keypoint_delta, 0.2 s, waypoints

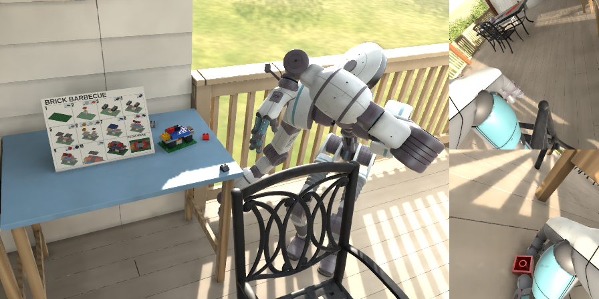R 112 1807 1716, 0 100 -1, -15 -1 -99, 14, tips 24 34 131, 26 82 133, 9 55 89. L 179 676 1099, 0 100 0, 54 0 84, 119, tips 21 14 152, 30 -130 154, 6 -130 154. Base. Camera 1803, 4 56 83, 100 -7 0

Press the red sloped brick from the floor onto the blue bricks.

R502485502498500486502500515t501505500i501493500m500500496 L499500500i500500500m500500500 B500500500
